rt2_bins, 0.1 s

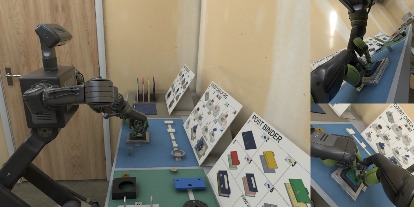R 432 -55 45, 6 2 -100, 95 30 6, 11, tips 15 33 123, 25 59 124, 7 60 124, -10 40 60, -21 40 54. L 428 -23 34, 44 -62 -65, -37 54 -76, 0, tips 21 -44 80, 17 -51 125, 6 -43 75, -10 -40 66, -22 -39 60. Base. Camera 446 -1166 565, 6 95 -32, 100 -6 1

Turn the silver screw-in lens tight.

0 128 128 128 128 128 120 255 128 126 130 128 130 129 129 129 129 128 129 126 128 128 128 128 128 128 128 128 128 255 128 128 128 128 128 128 128 128 128 128 128 128 128 128 128 128 128 128
